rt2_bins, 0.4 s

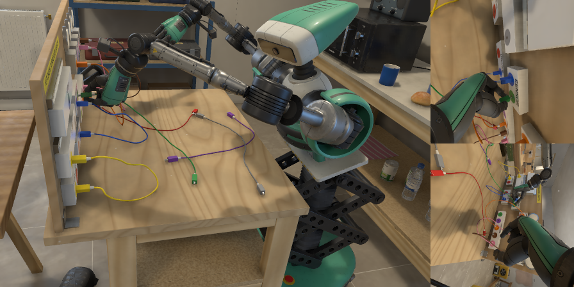R 553 -264 182, 66 -25 -71, 35 94 0, 18, tips 15 23 124, 15 70 125, 6 43 74, -10 40 66, -21 39 60. L 773 28 152, 66 -65 -37, -2 -51 86, 0, tips 12 -37 124, 15 -59 127, 7 -45 63, -10 -43 56, -22 -42 51. Base. Camera 715 1016 569, -26 -83 -50, -96 25 9

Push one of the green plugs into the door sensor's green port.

0 128 128 128 128 128 128 206 128 128 128 128 128 128 128 128 128 128 128 128 128 128 128 132 126 129 128 128 128 255 130 118 122 131 138 119 128 128 129 128 128 128 128 128 128 128 128 128
